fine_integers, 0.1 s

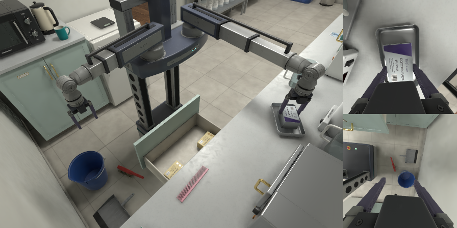R 101 -667 326, 0 0 -100, 0 -100 0, 80. L 785 58 328, 0 0 -100, -80 -60 0, 68. Camera 866 -786 1072, -50 44 -75, 70 71 -5
10062,-66744,32645,-31402,3,-4,8000,78465,5791,32753,28056,-14122,-75,6843

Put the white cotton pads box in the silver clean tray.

10122,-66740,32634,-31413,-1,12,8000,78466,5833,32728,28063,-14123,-82,8000
